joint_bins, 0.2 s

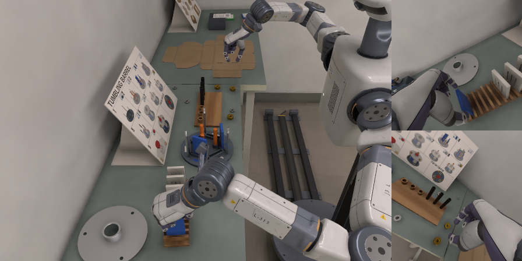R joints 84 88 -65 130 -103 77 -137, 441 -351 174, 1 0 -100, 100 0 1, 12, tips 15 28 124, 15 66 126, 7 43 74, -10 40 66, -21 39 59. L joints 54 68 -41 98 68 -70 34, 592 404 106, 2 -17 -99, -99 -13 0, 39, tips 15 -9 124, 15 -83 125, 6 -44 74, -10 -40 66, -21 -39 59. Torso joints 625. Base. Camera 455 856 771, 11 -77 -63, -99 -10 -5

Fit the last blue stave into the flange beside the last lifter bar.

128 128 128 128 128 129 129 30 128 128 128 128 128 128 128 128 128 128 128 128 128 128 128 123 130 128 129 128 134 128 91 128 126 128 128 131 128 128 128 128 128 128 128 128 128 128 128 128 128 128
